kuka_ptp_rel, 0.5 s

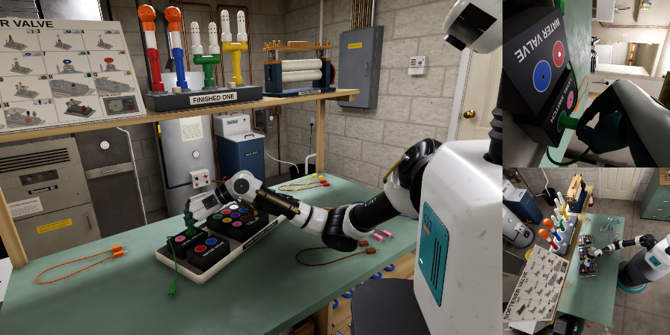R joints 27 33 95 53 -59 -79, 633 -380 93, 72 -28 -63, 42 90 8, 0, tips 15 38 123, 16 55 125, 7 45 63, -10 43 56, -22 42 51. Torso joints 326. Base. Camera 229 357 547, 24 -92 -32, -97 -23 -6

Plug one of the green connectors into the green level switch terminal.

PTP_REL {A1 0.08, A2 -0.09, A3 -0.14, A4 -0.03, A5 -0.03, A6 -0.09}
GRIP(17.0)
SET_thumb({thumb_x -1.3, thumb_y -21.0, thumb_z 3.7})
SET_index({index_x -3.0, index_y 22.6, index_z 3.8})
SET_middle({middle_x 0.1, middle_y -0.8, middle_z 5.8})
SET_ring({ring_x -0.2, ring_y -1.7, ring_z 7.2})
SET_little({little_x 0.5, little_y -1.6, little_z 6.2})
